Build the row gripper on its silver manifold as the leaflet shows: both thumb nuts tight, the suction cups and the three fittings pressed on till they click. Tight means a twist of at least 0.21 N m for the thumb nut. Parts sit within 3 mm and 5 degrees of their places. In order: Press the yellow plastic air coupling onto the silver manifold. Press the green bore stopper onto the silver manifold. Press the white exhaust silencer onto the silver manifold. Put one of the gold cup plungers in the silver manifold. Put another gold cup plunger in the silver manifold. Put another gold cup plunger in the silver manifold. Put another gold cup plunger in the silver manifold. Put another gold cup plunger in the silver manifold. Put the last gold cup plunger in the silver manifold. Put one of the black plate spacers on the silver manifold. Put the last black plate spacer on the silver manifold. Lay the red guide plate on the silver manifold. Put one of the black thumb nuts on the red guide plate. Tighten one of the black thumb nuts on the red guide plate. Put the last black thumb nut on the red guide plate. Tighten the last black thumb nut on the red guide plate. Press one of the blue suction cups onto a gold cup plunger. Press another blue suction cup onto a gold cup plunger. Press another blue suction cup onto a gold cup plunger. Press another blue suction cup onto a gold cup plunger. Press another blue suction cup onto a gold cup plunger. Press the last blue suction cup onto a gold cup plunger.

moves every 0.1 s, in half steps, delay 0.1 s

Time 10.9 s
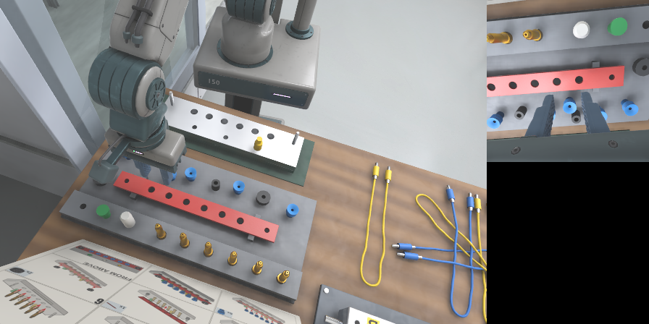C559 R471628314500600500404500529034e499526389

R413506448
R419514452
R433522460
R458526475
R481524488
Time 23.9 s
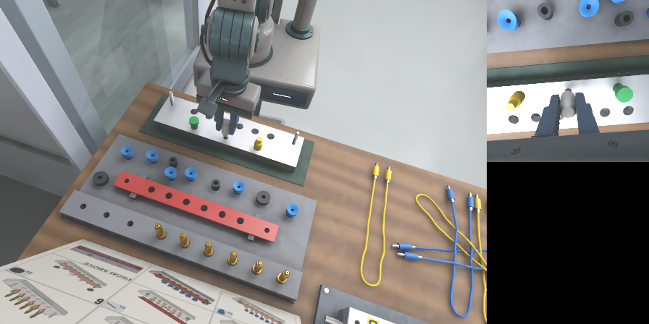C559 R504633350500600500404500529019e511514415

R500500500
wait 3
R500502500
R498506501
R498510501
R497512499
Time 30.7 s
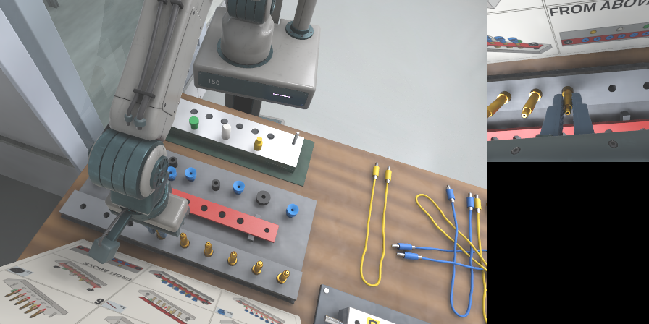C559 R477637293500600499404501529011e497541371

hold
R500480500
R501460506
R503448533
R505450562
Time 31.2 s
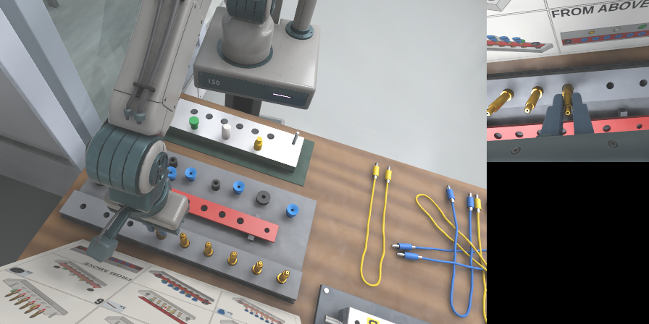C559 R477633294500600500404500529011e498539372

R506460587
R509476601
R511486609
R510486610
R510486610
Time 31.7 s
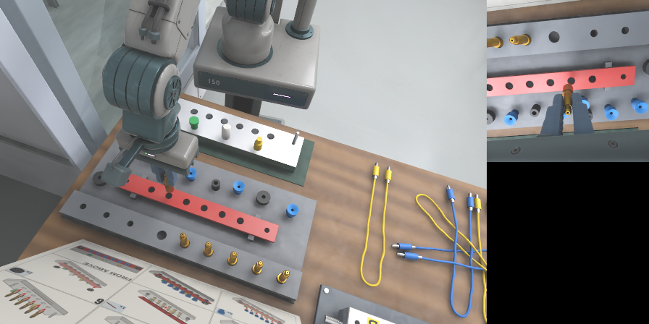C559 R479625316500600499404500529011e502525391

R510488610
R511488609
R511488609
R511490609
R510496607
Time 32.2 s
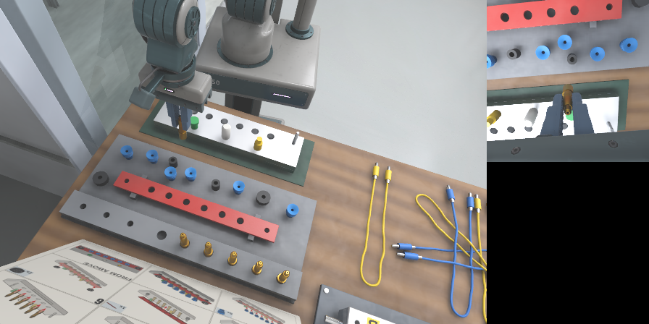C559 R482621345500600499404500529011e507515415

R509514596
R505534578
R503542546
R502538520
R500522504
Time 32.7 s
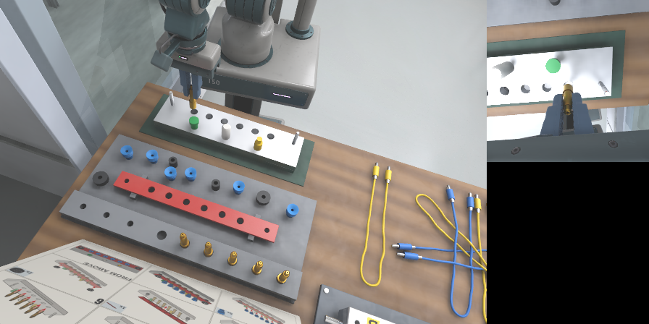C559 R484627367500600499404500529011e511512430

hold
hold
hold
hold
R500504500
R502508499
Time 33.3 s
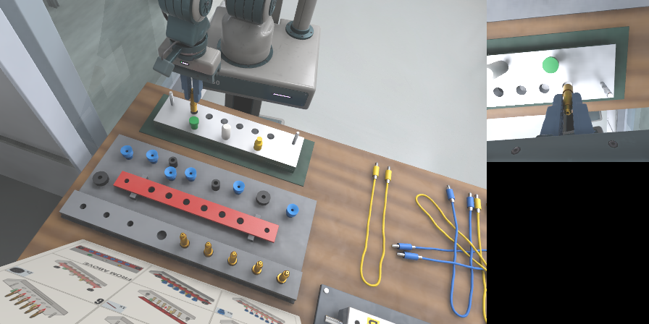C559 R484629368500600500404500529011e510512429

R501512497
R499512498
R500512500
R500510500
R500510500
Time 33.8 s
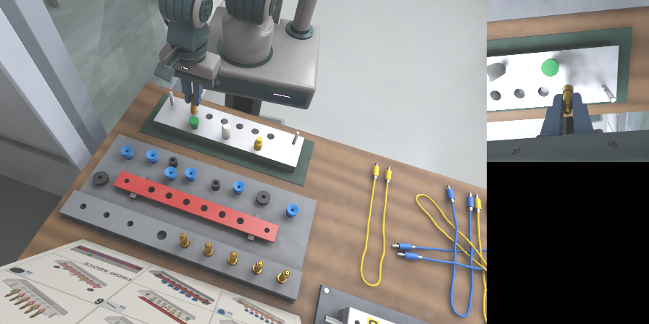C559 R484632367500600500404500529011e509513426

R500512500
R500510500
R500506500
hold
hold
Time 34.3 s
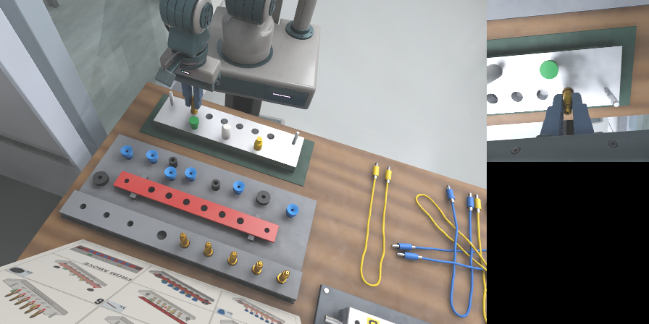C559 R484635367500600500404500529011e509513424

R500502500500498500513
hold
R500502500500500500500
hold
R500494500
R500476500
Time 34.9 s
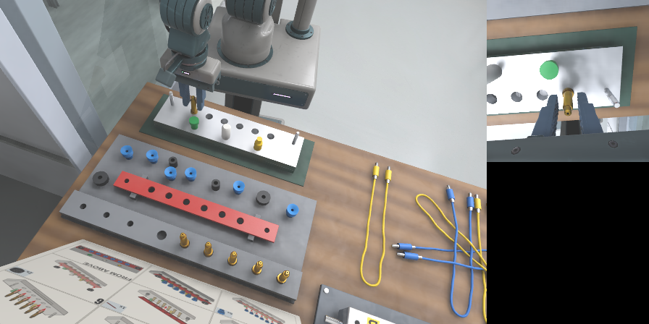C559 R484635367500600500404500529024e508513424

R501458493
R503446468
R503446441
R504464415
R505486400
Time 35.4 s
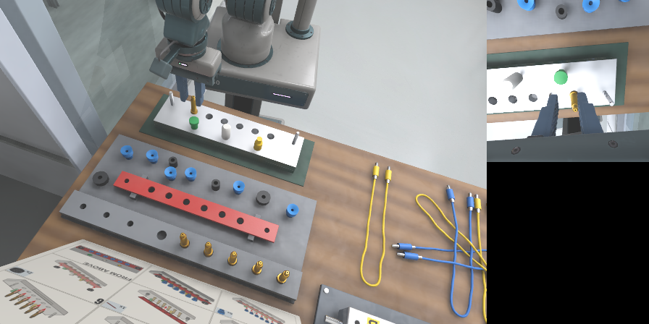C559 R485623359500600500404500529024e510512427

R505500391
R505502391
R505502391
R505502391
R505504391
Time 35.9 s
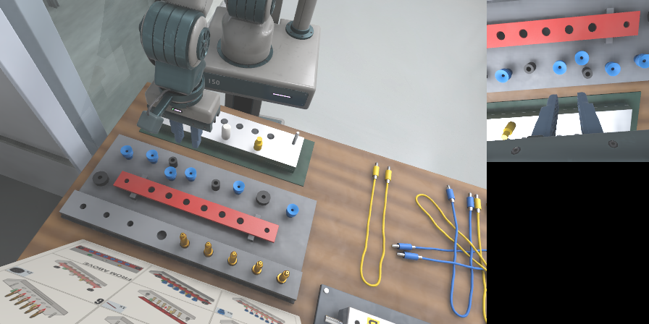C559 R486623330500600500404500529024e506518406

R507504390
R507504390
R506504393
R505506400
R504510410
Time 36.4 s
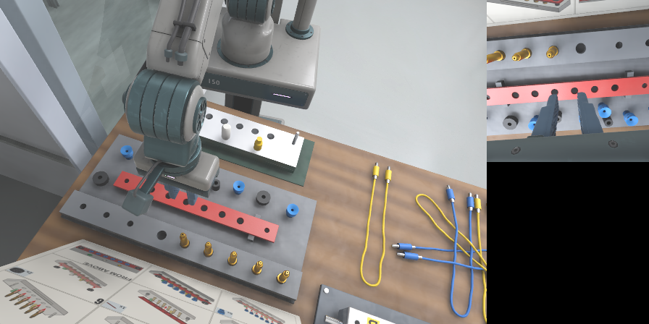C559 R488624302500600500404500529024e503529383

R503516436
R502516462
R500510484
hold
R500500500
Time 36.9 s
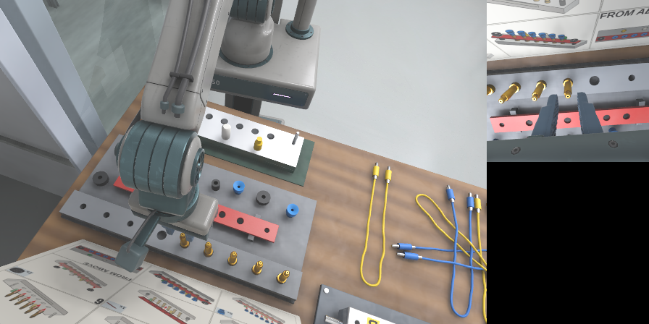C559 R488627289500600500404500529024e502539372

hold
hold
R500502500
R500514500
R501526502501502502500
R501534502
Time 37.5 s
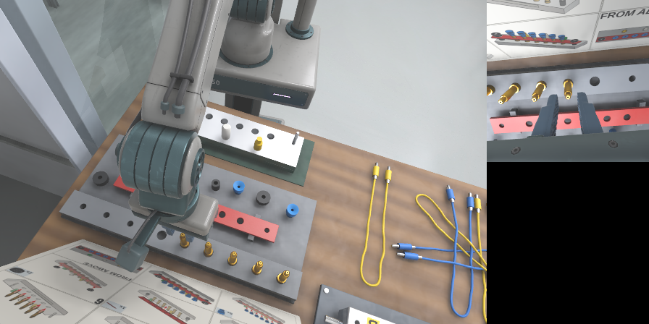C559 R488628289500600500404500529024e502539371

R501536502
R498532501
R497526499
R500516500
hold
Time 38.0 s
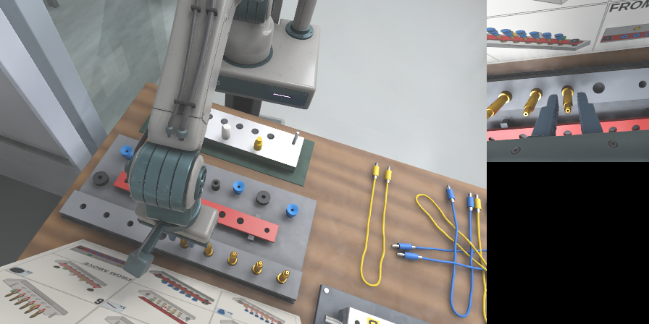C559 R488637290499600500405499530024e502542369

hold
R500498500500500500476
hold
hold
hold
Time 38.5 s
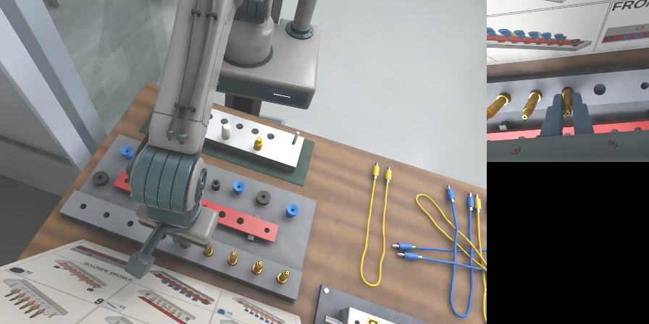C559 R488637290499600500405499530011e502542369

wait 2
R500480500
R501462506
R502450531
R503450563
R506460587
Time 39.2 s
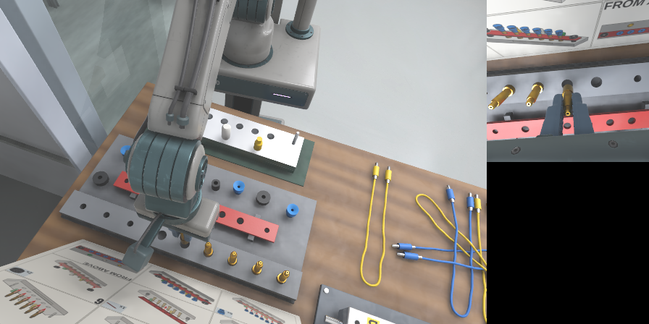C559 R489631292499600500404499530011e503538373

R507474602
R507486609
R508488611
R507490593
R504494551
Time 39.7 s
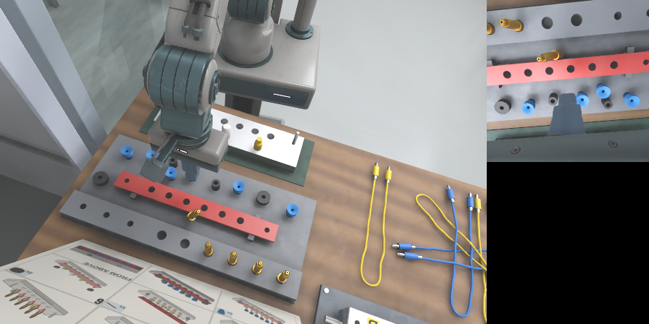C559 R490624318499600499404499530000e506522394

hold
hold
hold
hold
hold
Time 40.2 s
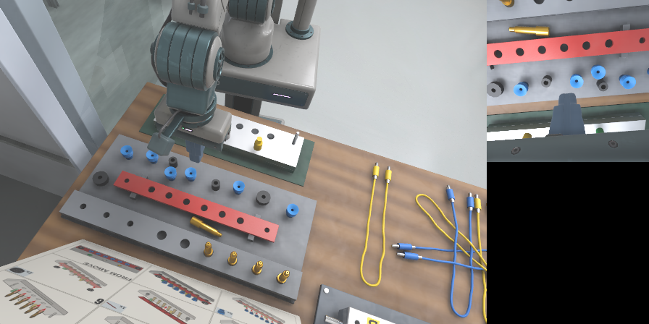C559 R491623325499600500404499530000e507520399

R501502497500500500540
R503508482500500500540
R510518462499502498540
R517532433499506498540
R520540415500510500538
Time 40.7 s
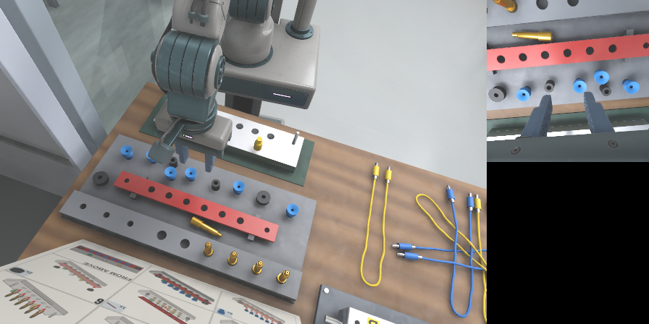C559 R492625321500600500405500530040e506522396

R522546409500512500500
R520546415500514500500
R515542438
R509534463498504501500
R503518485
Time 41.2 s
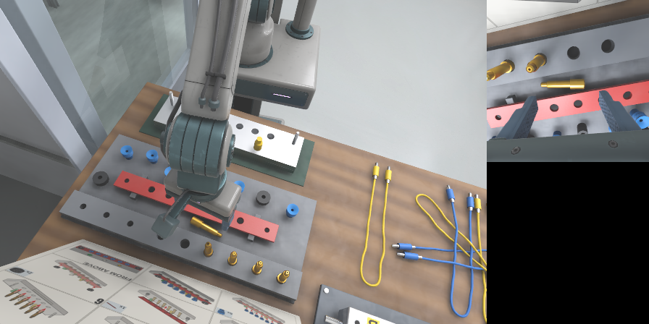C559 R497637300500600501408500539078e507535376

hold
hold
hold
hold
R500510500500498500500
R500520500500496500500
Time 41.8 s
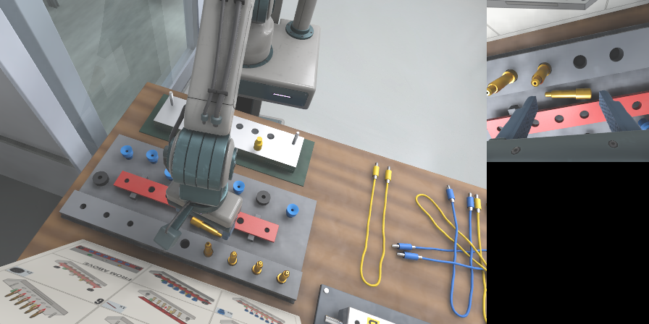C559 R497639298500600500408500540078e507536374

R500526500500496500500
R500526500
R500524500
R500520500
R500512500
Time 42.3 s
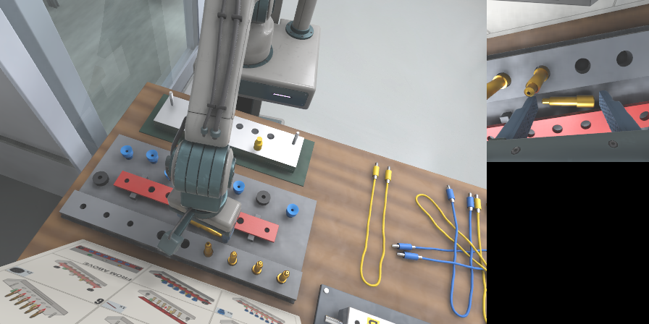C559 R497645298500600500407500538078e507538372

hold
hold
R500500500500500500478
hold
hold
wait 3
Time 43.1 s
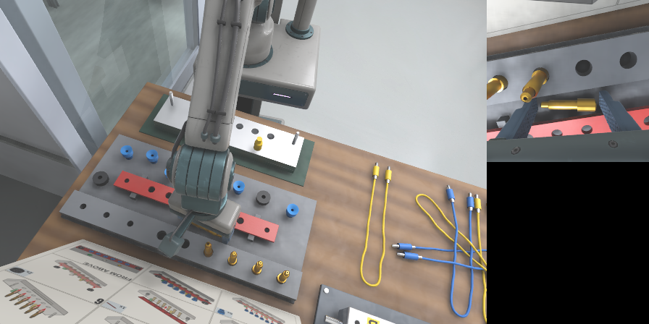C559 R497647298500600500407500538069e507539371

hold
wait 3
R497480499
R488460500500498500500
R453456499500496500500
R417466499502496499500
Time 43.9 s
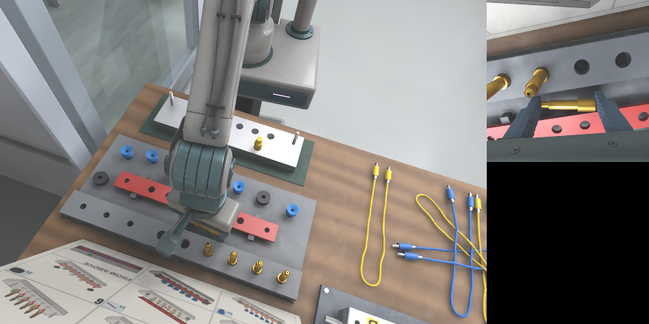C559 R496643298500600500407500537067e506538372

R393482499502496499500
R387494500500494500500
R392504500498494501500
R401514499500494500500
R430524498
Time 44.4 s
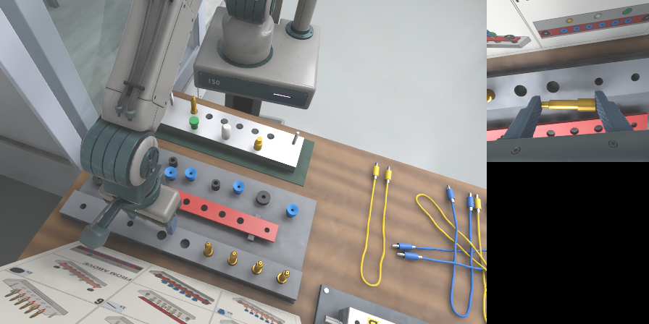C559 R470638298500600500405500533067e494540373

R462528498
R488518500
hold
R500500500
hold
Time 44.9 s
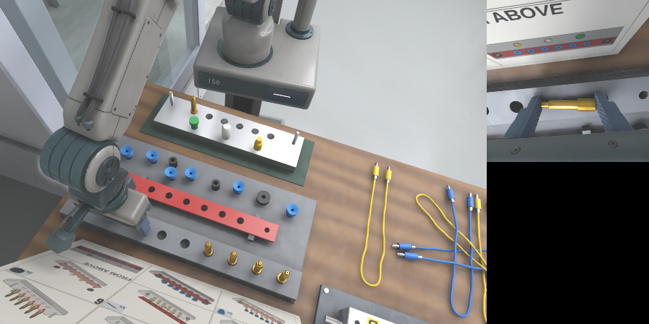C559 R460643297500600500405500531067e489544370

R500500500500500500510
R500500500500500500509
hold
hold
R500498500
R500484500500498500500
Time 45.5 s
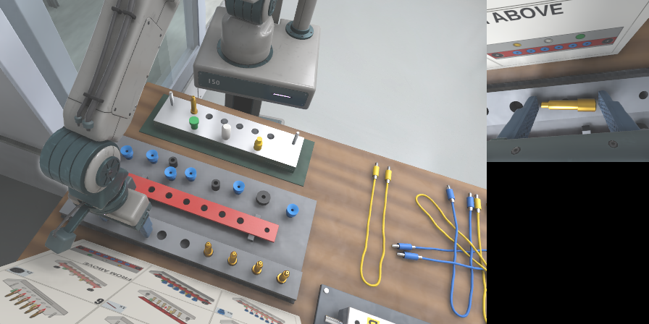C559 R460643297500600500405500531076e489544370

R500470500502496499500
R501472502508486498500
R502486503514476497500
R500492504516470496500
R500490504517468497500
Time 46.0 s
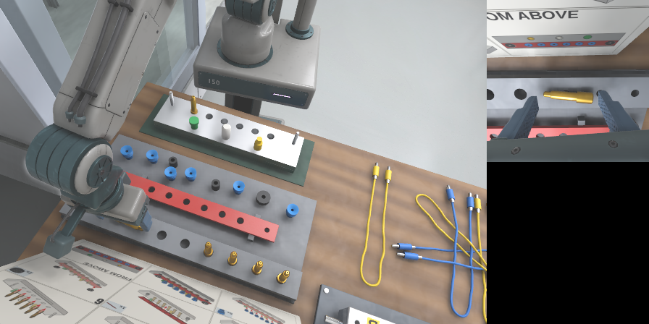C559 R461638298501600507402500519076e488545370

R500490504518466499500
R502492503518466499500
R500490504516466500500
R499490505517466502460
R502490503517466502460
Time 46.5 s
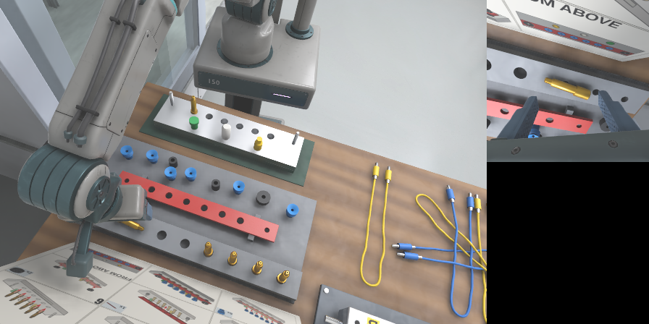C559 R460635299498597522401500488076e487550366

R501492502516466504460
R501488502516466504483
R504488502517466506500
R503492501516466507500
R503492501514468508500
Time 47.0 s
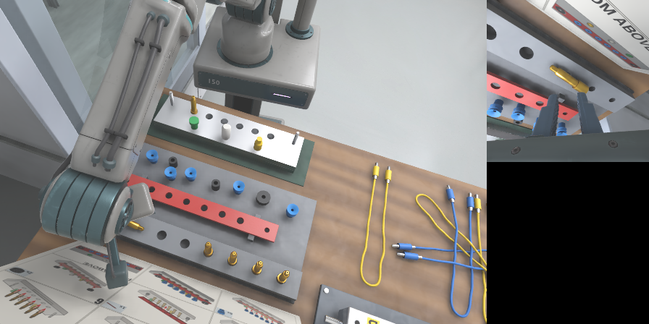C559 R461633300484593535409501458024e491554362

R503492501515468510500
R502492499515466510500
R502494496513466511500
R501496497511466512500
R501498497512466514500
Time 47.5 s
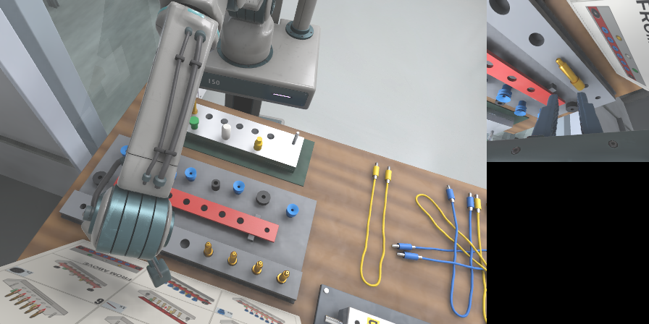C559 R461631299465586538427500432024e496554360

R499498498512466514500
R497500499511466515500
R496502498508466514500
R498504497508468514500
R498504497508472514500
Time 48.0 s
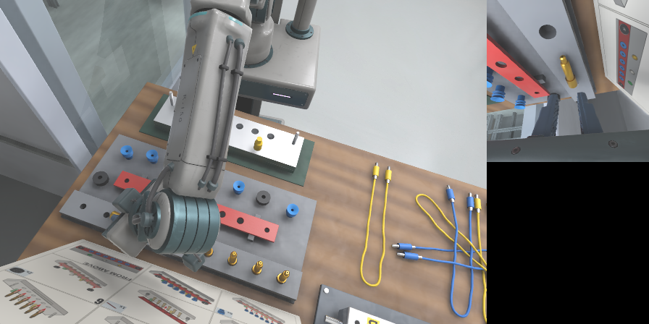C559 R461631299444576532451500413024e503552360

R498502497506478510500
R497502499502486508500
R497502499500492504500
hold
R500500500
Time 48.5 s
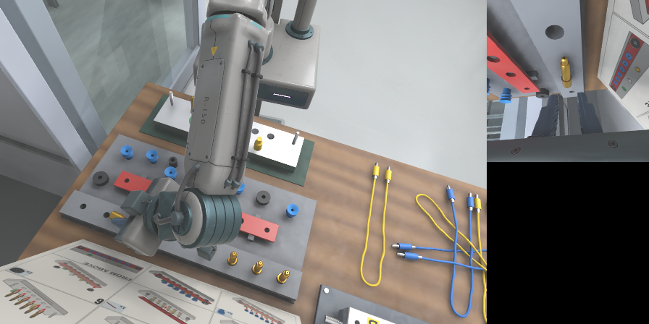C559 R461632298434571525465500406024e507550361

hold
R500502500
R500512500499502498500
R503524501499504498500
R503532501500504500500
R502534499
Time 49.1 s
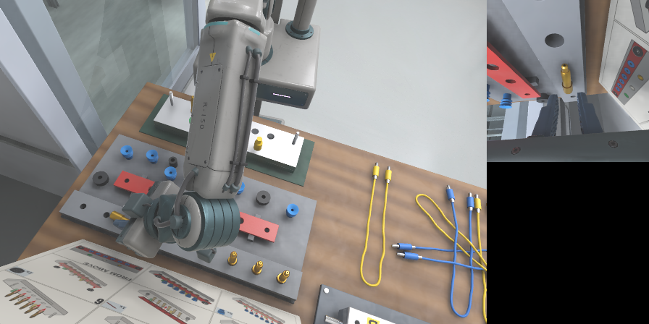C559 R461635298435571526463500407024e507551361

R500532500
R500526500
R500514500
hold
hold
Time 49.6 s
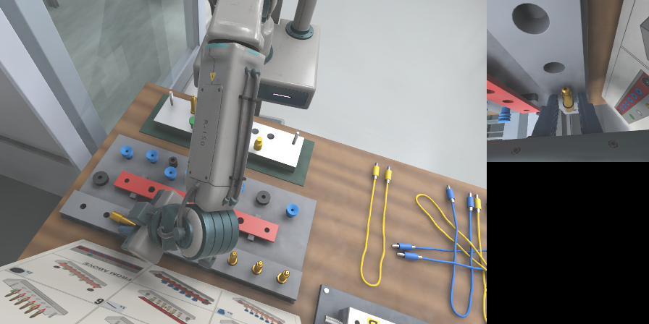C559 R461642298435571526463500407024e507555358

R500500500500500500477
hold
hold
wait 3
R501486502499500494500
R504470502496500489500
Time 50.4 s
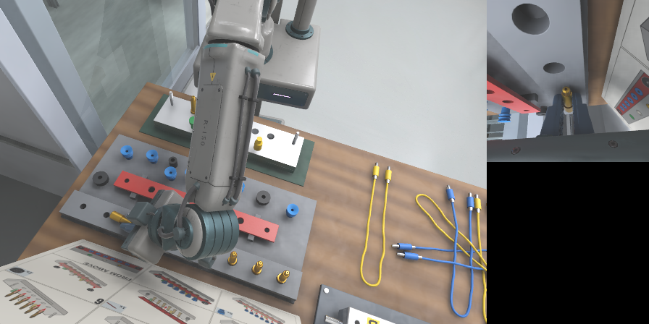C559 R461642298435571526463500407011e507555358

R507458508491500480500
R513454515489498472500
R519460526488498467500
R525472536487498466500
R530484545486498464500
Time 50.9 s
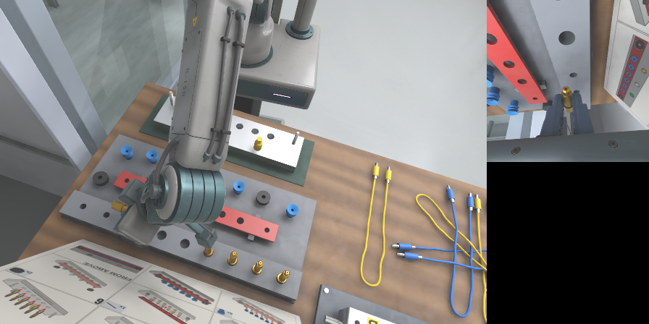C559 R464632301450584520464500407011e501543368

R532490553486498464500
R536494560486500464500
R538498563486500464500
R539498565488498463500
R539498565488498463500
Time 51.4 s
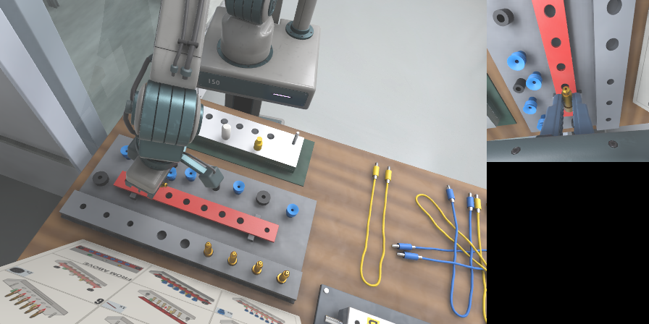C559 R473630315479597507465499406011e496528387

R539498565488498463500
R542498566488498463500
R542496566488498463500
R539496565488498463500
R539494565488498463500
